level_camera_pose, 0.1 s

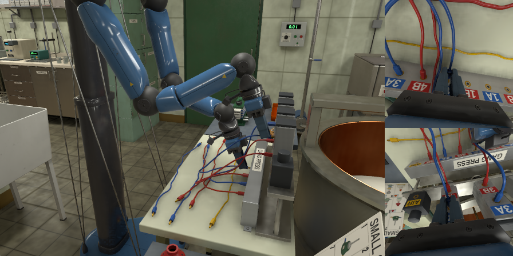R 230 335 798, 36 93 -11, 30 0 95, 11. L 197 530 943, 35 93 -11, 30 0 95, 11. Base. Camera 584, 0 37 93, 100 0 0
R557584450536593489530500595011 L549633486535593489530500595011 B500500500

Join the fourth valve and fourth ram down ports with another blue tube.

R561584448537592488530500595000 L554632484537592488530500595000 B499500500
